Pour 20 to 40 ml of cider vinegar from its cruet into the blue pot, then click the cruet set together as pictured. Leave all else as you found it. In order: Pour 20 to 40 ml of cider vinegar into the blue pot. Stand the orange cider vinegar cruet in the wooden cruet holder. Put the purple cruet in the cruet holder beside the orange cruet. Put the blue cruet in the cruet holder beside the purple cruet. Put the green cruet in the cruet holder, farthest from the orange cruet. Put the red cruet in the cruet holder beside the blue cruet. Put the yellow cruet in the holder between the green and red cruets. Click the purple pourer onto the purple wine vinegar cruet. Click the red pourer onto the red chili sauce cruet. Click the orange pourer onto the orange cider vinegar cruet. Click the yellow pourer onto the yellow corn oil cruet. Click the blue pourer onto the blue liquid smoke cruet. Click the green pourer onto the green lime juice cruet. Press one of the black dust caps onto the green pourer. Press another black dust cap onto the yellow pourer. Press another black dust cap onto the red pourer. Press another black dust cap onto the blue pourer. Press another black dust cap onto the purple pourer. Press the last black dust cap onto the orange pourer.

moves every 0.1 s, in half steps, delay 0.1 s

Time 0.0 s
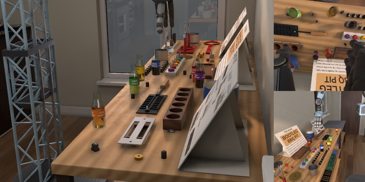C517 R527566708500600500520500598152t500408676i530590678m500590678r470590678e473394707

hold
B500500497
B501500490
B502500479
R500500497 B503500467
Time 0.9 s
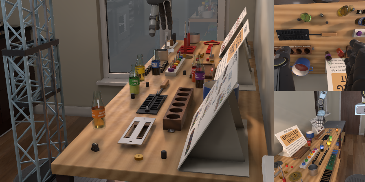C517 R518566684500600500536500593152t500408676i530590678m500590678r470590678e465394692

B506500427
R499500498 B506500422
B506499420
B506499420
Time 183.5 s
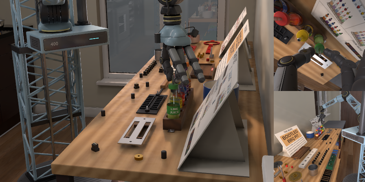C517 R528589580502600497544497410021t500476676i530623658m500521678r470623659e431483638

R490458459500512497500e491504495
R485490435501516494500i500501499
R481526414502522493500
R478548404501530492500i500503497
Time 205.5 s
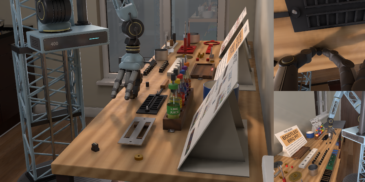C517 R491631663497600493460493409013t500480676i530624657m500516679r470625657e449455672

Rt500506497i500497503m500489495r500496503
R499500498t500512494i500493506m500480490r500493506
R503486497500498500500t500517492m500474487r500493506
R513466494500496500500t500516493i500492506m500475488r500492506
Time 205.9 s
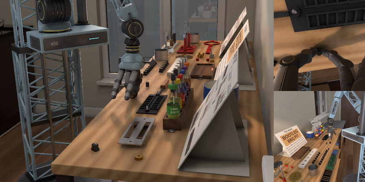C517 R491631663497600493460493409009t500482675i530620661m500514677r470620660e448454672

R531440487500490500500t500515494i500492506r500492506e453478497
R547422482500482500500i500492506r500492506e445476496
R561408476500476500500i500492505r500492505e443478498
R566402474500472500500i500492505r500492505e449482498
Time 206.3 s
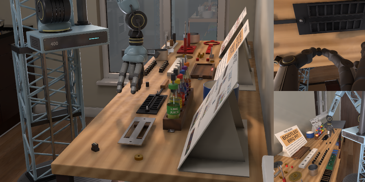C517 R498618660498600493468492406008t500482675i530611668m500514677r470611667e438449672

R571400473501468502500i500492505r500492505e456486497
R569400471501464502500i500492505r500492505e465490495
R570402465500462500500r500492504e472496492
R569406458500460500500e477502485
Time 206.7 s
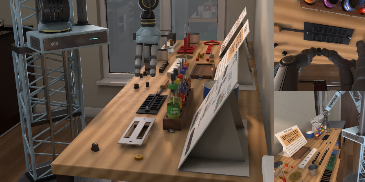C517 R512598655499600492491492401008t500482675i530602674m500514677r470602673e431447671

R569414445500460500500e485514476
R568424431500462500500r500497501e492524465
R562440415502462499500
R553458401502464499500
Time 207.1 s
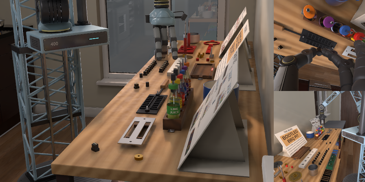C517 R526581643501600492518492402008t500482675i530600675m500514677r470596676e429451665

R545478388500468500500
R536494384498472501500e511560439
R528506396499478498500e511560441
R521512415499484498500e510550455
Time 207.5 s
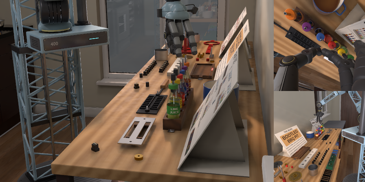C517 R535577622502600494539493408008t500482675i530600675m500514677r470595676e431463653

R512520449
R506526479
R502520496
hold
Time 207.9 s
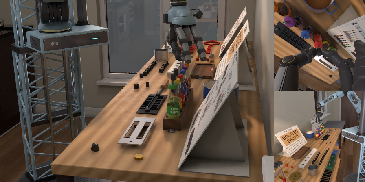C517 R537581612503600494544493410008t500482675i530600675m500514677r470595676e433468649

R498500501500498500500
hold
R500500500500500500500
R500500500
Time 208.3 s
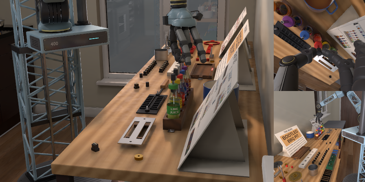C517 R537581612503600494544493411008t500482675i530600675m500514677r470595676e433468649

R496504498499500498500
R493510495497500497500
R492514494
R492516494
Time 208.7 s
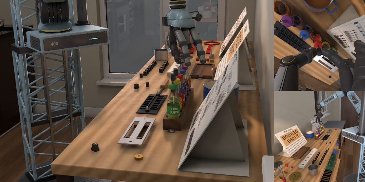C517 R536582612504600492544491411008t500482675i530600675m500514677r470595676e432467649

R493516495
R495512497
R499506498
R500502500
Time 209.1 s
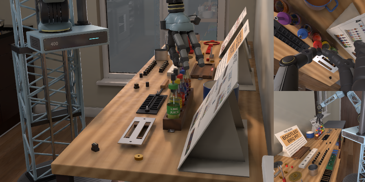C517 R535585611505600492544491411008t500482675i530600675m500514677r470595676e432468648

hold
hold
R500512500t500511496m500481492
R501524502t500504499m500493498
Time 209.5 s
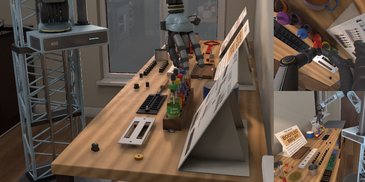C517 R535585611505600492544491411008t500482675i530600675m500514677r470595676e432468648

R501522502t500499500m500501500
hold
Rt500499500
Rm500500499
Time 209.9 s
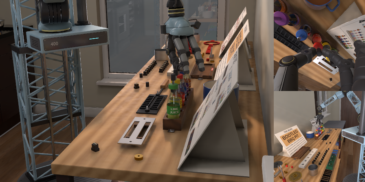C517 R536589611504600492544491411012t500480675i530600675m500516678r470595676e433469648

Rt500497500m500502500
Rt500496500m500504500
Rt500496499
Rt500498500i500509494m500504500r500511494
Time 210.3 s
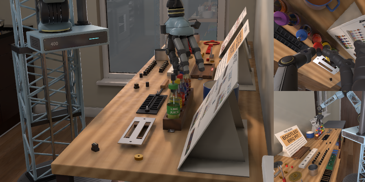C517 R536589611505600492544491411017t500478675i530600675m500519678r470595676e433469648

Ri500514491r500519489
R500496500t500500501i500524483m500499500r500528482
R500478500t500503501m500496500e493496501
R500462500e488490505
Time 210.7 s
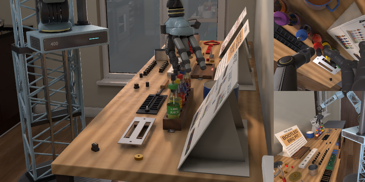C517 R536588611504600492544491411021t500476675i530618663m500521678r470618663e432469648

R500468500501500502500t500504500m500496500
R499486498503500503500t500505500m500496500
R500498497505500503500t500505500m500496500
R500498497505500503500t500505500m500496500
